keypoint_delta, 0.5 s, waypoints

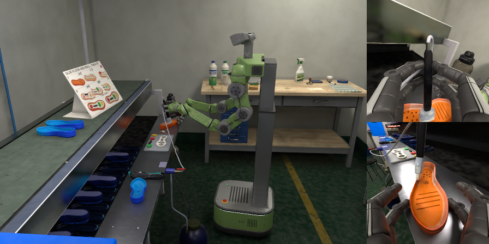R -92 838 2441, -55 35 -76, -81 0 59, 103, tips 18 -57 146, 18 62 147, -18 47 147, -18 -45 147. L -144 689 2358, -62 10 78, 75 -21 63, 9, tips 19 12 145, 18 -13 145, -18 -14 145, -18 14 146. Base. Camera 869, 0 33 94, 100 1 0

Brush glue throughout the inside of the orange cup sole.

R500500500503500497496500503t500500500i500499500m500498500r500502500 L498501511493500495507497506t500477488i500534480m500532481r500467481 B500500500
